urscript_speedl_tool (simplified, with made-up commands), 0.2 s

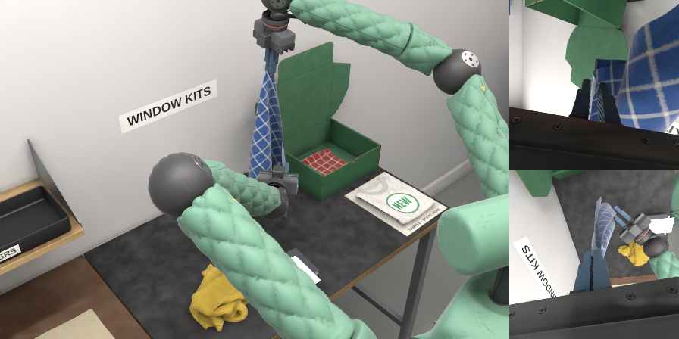R 32 672 1367, -8 99 10, 63 13 -76, 2. L 68 980 1343, 18 14 97, -98 0 18, 12. Base. Camera 1223, -1 59 81, 100 2 0

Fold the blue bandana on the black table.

right: speedl(in_tool([0.000, 0.000, 0.000, 0.00, 0.00, 0.00]), a=5)
right: rq_move(250)
left: speedl(in_tool([0.000, 0.000, 0.000, 0.00, 0.00, 0.00]), a=5)
left: rq_move(226)
set_base([0.000, 0.000, 0.00])
